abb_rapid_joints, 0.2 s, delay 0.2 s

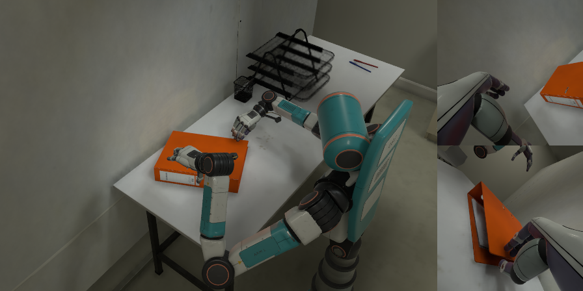R joints 55 30 -24 42 105 -85 -101, 640 -229 41, 21 48 -85, 4 87 50, 16, tips 16 33 122, 21 64 123, 4 63 123, -13 60 118, -28 59 108. L joints 45 46 -1 132 51 -99 26, 504 261 324, 34 -6 -94, -93 15 -34, 93, tips 15 10 122, 21 -103 119, 4 -105 123, -13 -106 120, -28 -102 98. Torso joints 327. Camera -258 1068 1434, 46 -58 -67, -78 -62 1
T_ROB_R: MoveAbsJ [54.9,29.7,-24.0,42.5,105.0,-84.6,-100.6], vmax, fine, tool0;
T_ROB_R: g_MoveTo 15.8;
T_ROB_R: Set_thumb [16.0,32.5,122.3];
T_ROB_R: Set_index [21.1,64.1,123.0];
T_ROB_R: Set_middle [4.4,62.6,123.0];
T_ROB_R: Set_ring [-12.6,60.4,118.5];
T_ROB_R: Set_little [-28.0,58.9,107.8];
T_ROB_L: MoveAbsJ [45.4,45.7,-1.0,132.0,50.8,-98.5,26.3], vmax, fine, tool0;
T_ROB_L: g_MoveTo 93.1;
T_ROB_L: Set_thumb [15.2,9.6,122.1];
T_ROB_L: Set_index [21.2,-103.4,119.1];
T_ROB_L: Set_middle [4.0,-104.8,123.1];
T_ROB_L: Set_ring [-12.6,-105.7,119.6];
T_ROB_L: Set_little [-27.9,-101.6,98.3];
Set_torso [326.8];

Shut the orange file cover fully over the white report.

T_ROB_R: MoveAbsJ [62.0,27.8,-33.6,39.3,93.9,-86.6,-94.4], vmax, fine, tool0;
T_ROB_R: g_MoveTo 28.0;
T_ROB_R: Set_thumb [15.1,26.7,121.5];
T_ROB_R: Set_index [21.1,71.9,122.5];
T_ROB_R: Set_middle [4.5,68.5,122.9];
T_ROB_R: Set_ring [-12.6,67.1,119.4];
T_ROB_R: Set_little [-27.4,70.2,108.2];
T_ROB_L: Set_thumb [15.3,9.6,122.1];
T_ROB_L: Set_index [21.2,-103.5,118.7];
T_ROB_L: Set_middle [4.1,-105.0,123.1];
T_ROB_L: Set_ring [-12.5,-105.7,119.7];
T_ROB_L: Set_little [-27.9,-101.6,98.0];
